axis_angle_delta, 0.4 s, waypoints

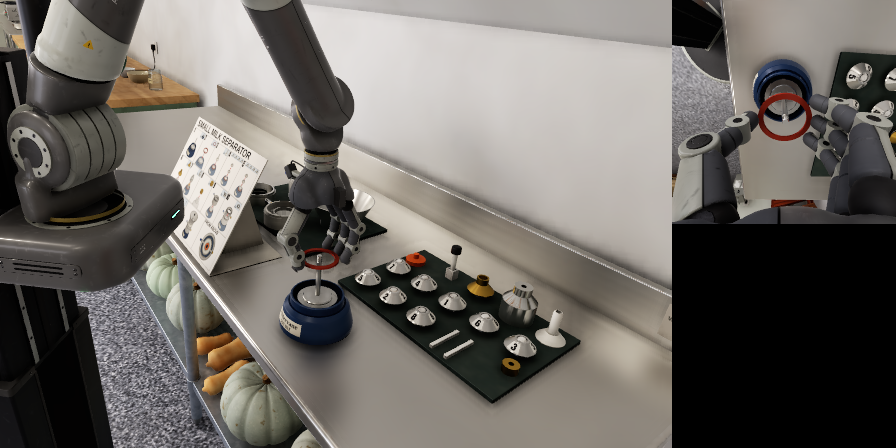R 410 164 168, 3 2 -100, 74 67 4, 71, tips 0 -47 176, 30 42 178, 0 48 179, -30 41 178. Base. Camera 489 -637 620, -6 90 -44, 99 9 6

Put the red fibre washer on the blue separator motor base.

position: 0.0 0.0 -5.6; rotation: -0.28 0.67 0.68 1.2; gripper: 5.7; thumb: 0.0 0.5 0.0; index: 0.0 0.0 0.0; middle: 0.0 -0.8 -0.1; ring: 0.0 -0.1 0.0
base: 0.0 0.0 0.0
